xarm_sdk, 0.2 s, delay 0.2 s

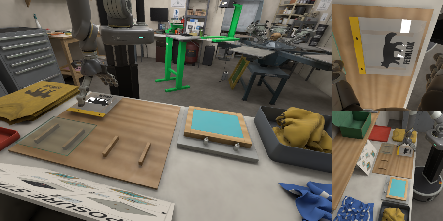R 322 -183 76, 3 -1 -100, -80 60 -3, 152, tips 0 -119 156, 30 117 161, 0 118 160, -30 118 160. Base. Camera 1049 -157 435, -75 36 -56, 40 91 4
arm.set_servo_cartesian([322.5, -183.1, 76.2, -178.2, 0.6, -127.2])
arm.set_gripper_position(850)
arm.move_thumb(0.0, -119.3, 156.1)
arm.move_index(30.3, 117.3, 160.7)
arm.move_middle(0.0, 118.3, 160.1)
arm.move_ring(-30.3, 118.2, 160.2)
base.move(0.0, 0.0, 0.0)

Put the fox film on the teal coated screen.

arm.set_servo_cartesian([314.0, -193.5, 76.1, -178.3, 0.3, -127.3])
arm.move_thumb(0.0, -119.1, 156.4)
arm.move_index(30.3, 117.8, 160.6)
arm.move_middle(0.0, 118.5, 160.4)
arm.move_ring(-30.3, 118.1, 160.7)
